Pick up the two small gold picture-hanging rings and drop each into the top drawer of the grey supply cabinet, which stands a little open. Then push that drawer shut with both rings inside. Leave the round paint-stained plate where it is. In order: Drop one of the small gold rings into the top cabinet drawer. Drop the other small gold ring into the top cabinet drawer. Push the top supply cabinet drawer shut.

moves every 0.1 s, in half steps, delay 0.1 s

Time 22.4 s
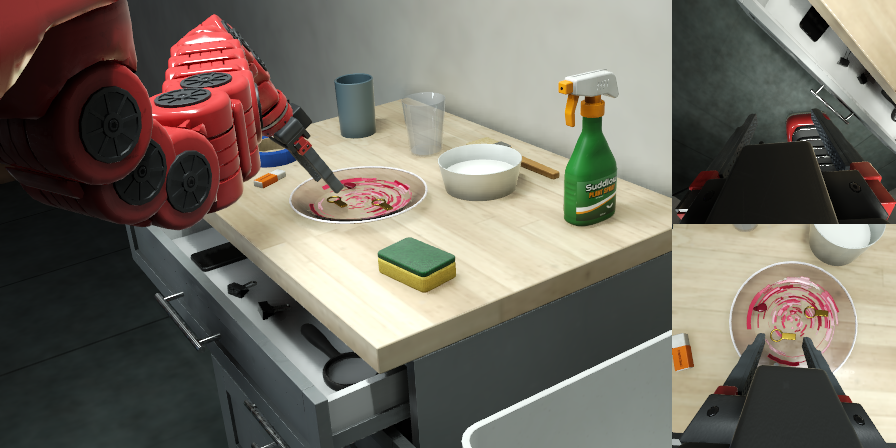C526 R482638576546585526549500413055e453569509 L387620573500600500596500473080e364552529

R517536507
R520546509501500498500 L499498497
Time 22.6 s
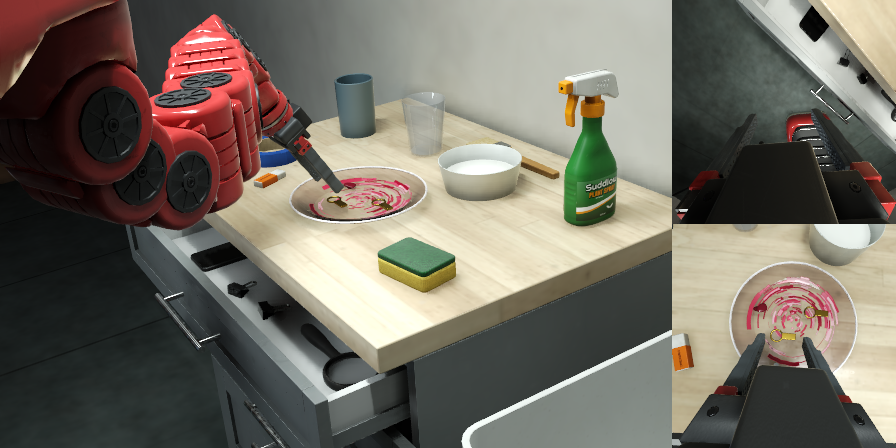C526 R483638576546585526549500413055e453570509 L387620573500600500596500473080e364552529

R518538508501500498500
R512522502
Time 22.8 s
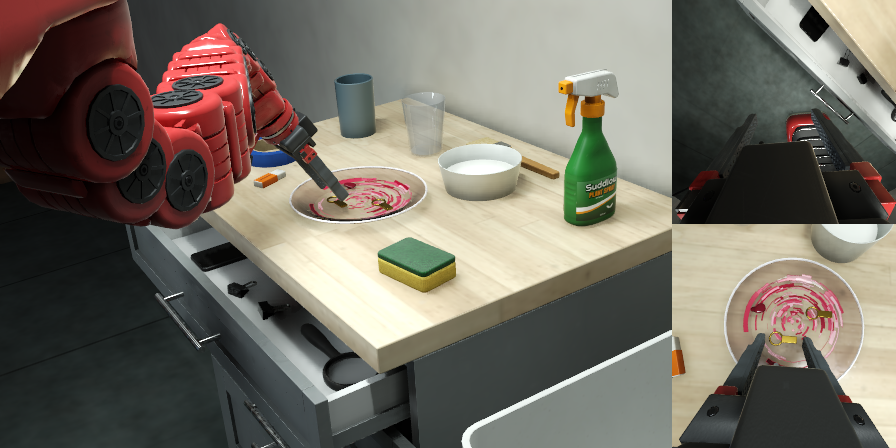C526 R485643578546585526549500413055e453572511 L387620573500600500596500473080e364552529

hold
hold
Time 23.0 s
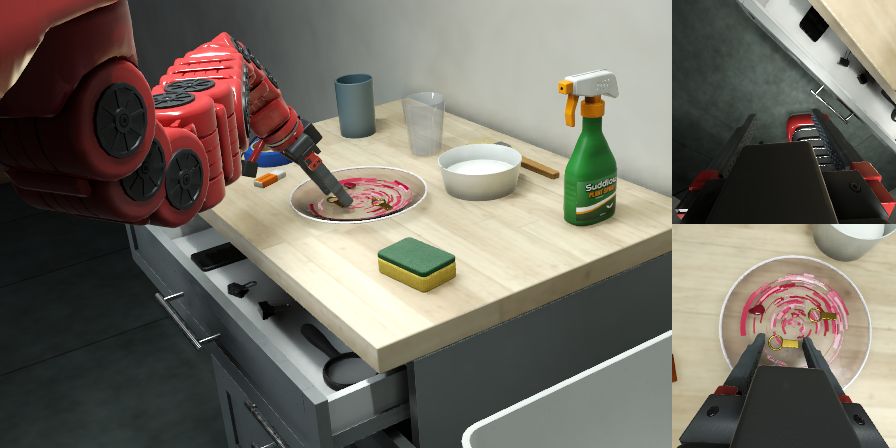C526 R486646578546585526549500413055e452574512 L387620574500600500596500473080e364552529

hold
hold
